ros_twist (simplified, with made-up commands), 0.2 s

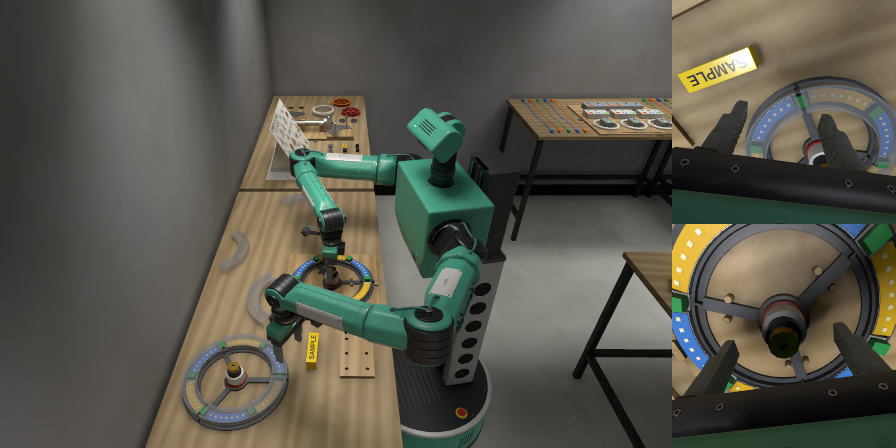R 403 -15 80, 0 -1 -100, -29 -96 1, 98. L 578 338 128, 0 0 -100, 66 75 0, 73. Base. Camera 577 1145 1104, -13 -80 -58, -99 17 -1

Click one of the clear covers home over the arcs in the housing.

right_twist: {linear: {x: 0.002, y: -0.054, z: 0.105}, angular: {x: 0.00, y: 0.00, z: 0.00}}
right_gripper: {position: 0.098}
left_twist: {linear: {x: 0.000, y: 0.000, z: 0.000}, angular: {x: 0.00, y: 0.00, z: 0.00}}
left_gripper: {position: 0.073}
cmd_vel: {linear: {x: 0.000, y: 0.000}, angular: {z: 0.00}}
